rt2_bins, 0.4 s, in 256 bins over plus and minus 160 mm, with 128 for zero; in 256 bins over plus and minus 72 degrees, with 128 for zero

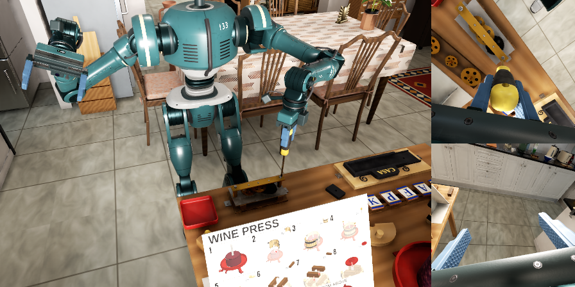R 402 -468 474, 90 -17 -41, 3 -90 43, 110. L 491 161 244, 0 -1 -100, -60 80 -1, 32. Base. Camera 1154 -261 816, -76 21 -61, 28 96 -1

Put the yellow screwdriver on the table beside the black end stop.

0 128 128 128 128 128 128 0 129 128 144 129 128 130 255 128 128 128
